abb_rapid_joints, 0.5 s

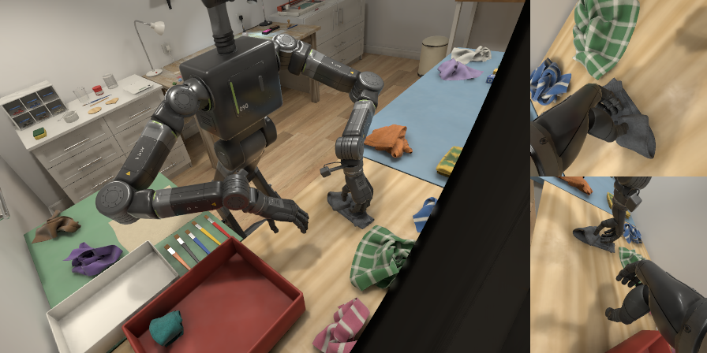R joints 36 65 -53 122 69 -49 -6, 375 -191 918, 3 4 -100, 58 82 6, 59, tips 15 10 124, 21 84 125, 4 84 125, -13 85 122, -27 87 110. L joints 62 26 -86 94 54 -78 59, 414 55 834, -41 9 -91, -89 19 42, 25, tips 15 -27 124, 21 -67 125, 4 -67 125, -13 -67 122, -28 -69 109. Torso joints 357. Base. Camera 843 -561 1619, -63 44 -64, 68 72 -17
T_ROB_R: MoveAbsJ [36.4,64.8,-53.2,122.0,69.1,-49.1,-6.1], vmax, fine, tool0;
T_ROB_R: g_MoveTo 59.3;
T_ROB_R: Set_thumb [15.0,9.8,124.2];
T_ROB_R: Set_index [20.9,84.0,125.1];
T_ROB_R: Set_middle [3.8,84.2,125.1];
T_ROB_R: Set_ring [-12.9,85.1,121.7];
T_ROB_R: Set_little [-27.3,87.0,109.5];
T_ROB_L: MoveAbsJ [62.3,25.6,-85.7,94.4,53.6,-77.9,58.9], vmax, fine, tool0;
T_ROB_L: g_MoveTo 25.1;
T_ROB_L: Set_thumb [15.0,-26.7,124.3];
T_ROB_L: Set_index [21.0,-66.7,125.0];
T_ROB_L: Set_middle [3.8,-67.0,125.2];
T_ROB_L: Set_ring [-12.6,-67.3,121.8];
T_ROB_L: Set_little [-27.6,-69.1,109.1];
Set_torso [356.9];
Set_base [0.0,0.0,0.0];

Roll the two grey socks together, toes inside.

T_ROB_R: Set_thumb [15.1,9.5,124.2];
T_ROB_R: Set_index [20.9,84.2,125.1];
T_ROB_R: Set_middle [3.8,84.4,125.1];
T_ROB_R: Set_ring [-12.9,85.2,121.7];
T_ROB_R: Set_little [-27.2,86.9,109.5];
T_ROB_L: MoveAbsJ [59.8,29.3,-87.2,103.3,38.7,-74.2,67.2], vmax, fine, tool0;
T_ROB_L: g_MoveTo 30.3;
T_ROB_L: Set_thumb [15.0,-24.6,124.3];
T_ROB_L: Set_index [21.0,-69.7,125.0];
T_ROB_L: Set_middle [3.7,-70.0,125.2];
T_ROB_L: Set_ring [-12.6,-69.5,121.8];
T_ROB_L: Set_little [-27.3,-71.3,109.1];
Set_base [-0.1,0.0,0.0];
